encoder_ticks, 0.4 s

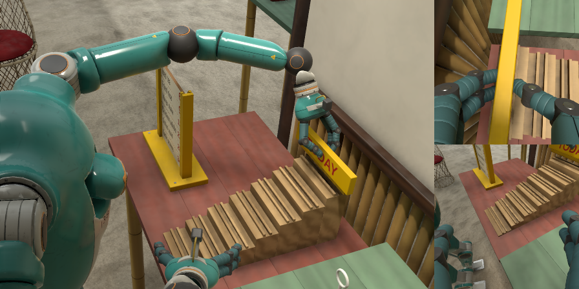R joints 9 64 21 129 120 -71 49, 334 -212 278, 18 87 -46, 98 -21 0, 126, tips 0 -75 146, 12 74 147, -12 74 147. L joints 100 47 -82 51 -56 61 -145, 689 129 241, 27 -52 -81, -94 -32 -10, 11, tips 0 14 142, 12 -15 145, -12 -15 145. Torso joints 469. Base. Camera 250 -885 1022, 13 80 -59, 99 -13 5
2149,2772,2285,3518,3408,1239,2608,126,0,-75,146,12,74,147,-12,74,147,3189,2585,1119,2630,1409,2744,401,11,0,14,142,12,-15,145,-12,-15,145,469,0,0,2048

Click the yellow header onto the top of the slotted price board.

2149,2771,2284,3518,3408,1239,2608,126,0,-75,146,12,74,147,-12,74,147,3252,2712,1136,2793,1406,2789,489,0,0,-19,122,12,13,131,-12,13,130,469,0,0,2048
